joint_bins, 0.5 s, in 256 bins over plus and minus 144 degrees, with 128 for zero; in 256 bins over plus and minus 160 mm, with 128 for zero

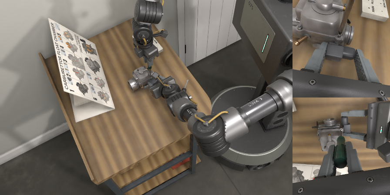R joints 115 11 -111 94 -73 23 150, 537 -101 975, 1 0 -100, -36 93 0, 18. L joints 85 17 -119 100 -6 -10 -94, 523 -86 834, 20 -79 -58, -97 -24 0, 50. Torso joints 672. Base. Camera 623 654 1989, -3 -50 -86, -96 26 -12

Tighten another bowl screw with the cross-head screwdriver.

129 128 128 128 128 129 112 19 128 128 128 128 128 128 128 95 127 128 128 128
